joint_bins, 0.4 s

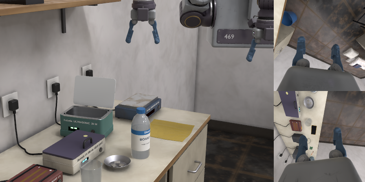R joints 141 -11 -71 104 -68 -47 -3, 321 -398 468, 0 -1 -100, 1 100 -1, 72. L joints 144 -6 61 101 43 -46 23, 310 -24 414, 0 0 -100, 0 100 0, 72. Torso joints 673. Base. Camera 1510 -377 660, -96 -3 -29, -3 100 1

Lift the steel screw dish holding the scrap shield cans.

83 126 151 129 169 173 158 158 128 128 128 128 128 128 128 255 128 128 128 128
